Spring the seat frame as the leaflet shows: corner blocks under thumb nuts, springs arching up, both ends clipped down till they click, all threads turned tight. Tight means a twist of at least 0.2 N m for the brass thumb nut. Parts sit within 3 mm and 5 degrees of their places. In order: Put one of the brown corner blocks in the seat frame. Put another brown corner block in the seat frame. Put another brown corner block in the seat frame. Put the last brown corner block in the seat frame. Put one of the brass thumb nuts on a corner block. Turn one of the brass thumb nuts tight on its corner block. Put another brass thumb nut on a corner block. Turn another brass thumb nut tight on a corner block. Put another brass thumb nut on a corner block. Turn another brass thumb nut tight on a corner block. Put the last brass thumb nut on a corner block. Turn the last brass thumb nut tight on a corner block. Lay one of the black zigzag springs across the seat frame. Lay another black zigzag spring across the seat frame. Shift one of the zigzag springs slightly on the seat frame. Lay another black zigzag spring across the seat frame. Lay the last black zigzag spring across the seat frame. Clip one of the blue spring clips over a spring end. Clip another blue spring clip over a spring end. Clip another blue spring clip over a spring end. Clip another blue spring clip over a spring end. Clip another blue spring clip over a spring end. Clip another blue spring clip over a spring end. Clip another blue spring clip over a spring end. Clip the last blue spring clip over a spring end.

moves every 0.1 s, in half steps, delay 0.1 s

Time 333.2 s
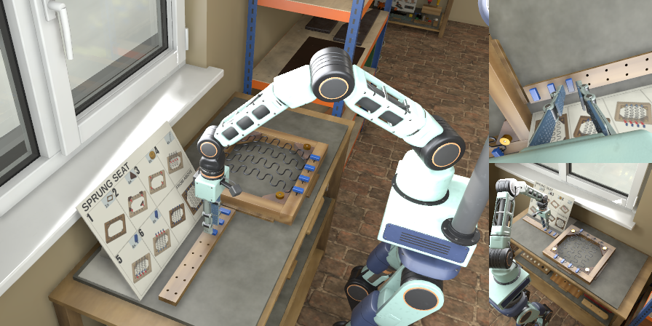C537 R494756503500600500461500408029e558627489

R500516500
R500510500
hold
hold
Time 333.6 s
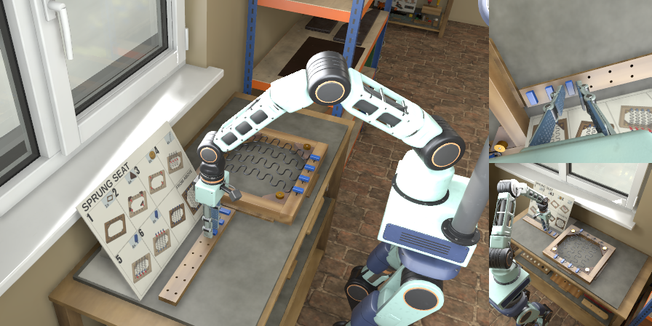C537 R494760503500600500461500408029e557629489

R500498500500500500479
hold
hold
hold
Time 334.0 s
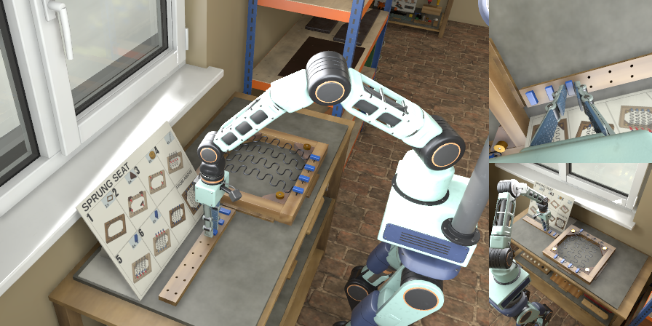C537 R494760503500600500461500408017e557629489

hold
hold
hold
hold
R500488500
